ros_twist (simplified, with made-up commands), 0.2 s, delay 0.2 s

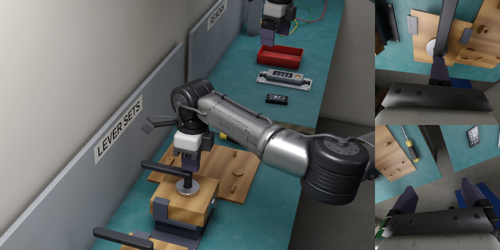R 516 38 313, 0 0 -100, 0 -100 0, 94. L 474 546 174, 0 0 -100, 25 -97 0, 0. Camera -11 1336 861, 45 -72 -53, -84 -55 3

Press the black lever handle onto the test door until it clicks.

right_twist: {linear: {x: 0.000, y: 0.000, z: 0.000}, angular: {x: 0.00, y: 0.00, z: 0.00}}
right_gripper: {position: 0.094}
left_twist: {linear: {x: -0.065, y: -0.038, z: 0.078}, angular: {x: 0.00, y: 0.00, z: 0.00}}
left_gripper: {position: 0.040}
